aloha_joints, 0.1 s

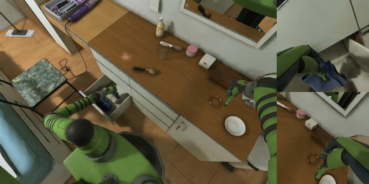R joints -19 22 -10 97 -23 39 11, 645 -187 877, -17 -3 -99, 97 16 -17, 44, tips 15 11 146, 23 70 144, 6 70 143. L joints 113 104 60 96 10 -9 -137, 427 558 265, 29 3 -96, -95 -9 -29, 8, tips 12 -30 147, 23 -52 143, 6 -54 144. Torso joints 252. Camera 168 -55 1536, 30 31 -90, 67 -75 -4
[1.973, 1.817, 1.046, 1.669, 0.168, -0.166, -2.397, 0.07, 0.012, -0.030, 0.147, 0.023, -0.052, 0.143, 0.006, -0.054, 0.144, -0.328, 0.384, -0.179, 1.689, -0.400, 0.679, 0.193, 0.37, 0.015, 0.011, 0.146, 0.023, 0.070, 0.144, 0.006, 0.070, 0.143, 0.252]

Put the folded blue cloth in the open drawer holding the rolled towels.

[1.932, 1.982, 1.112, 1.468, 0.070, -0.021, -2.437, 0.00, 0.015, -0.039, 0.147, 0.022, -0.046, 0.141, 0.006, -0.049, 0.142, -0.328, 0.384, -0.179, 1.689, -0.400, 0.678, 0.193, 0.38, 0.015, 0.010, 0.146, 0.023, 0.070, 0.144, 0.006, 0.071, 0.143, 0.252]
